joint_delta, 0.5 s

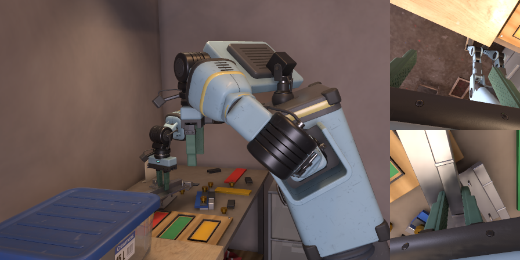R joints 121 33 -108 91 -82 77 -7, 537 -182 101, 0 0 -100, 88 -47 0, 21. L joints 169 73 -108 119 -56 115 -129, 311 367 365, 0 1 -100, 0 -100 -1, 110. Torso joints 453. Base. Camera 160 1282 589, 16 -97 -17, -99 -16 -3

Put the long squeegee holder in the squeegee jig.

R461313539369503513392479 L500500500501501499501500
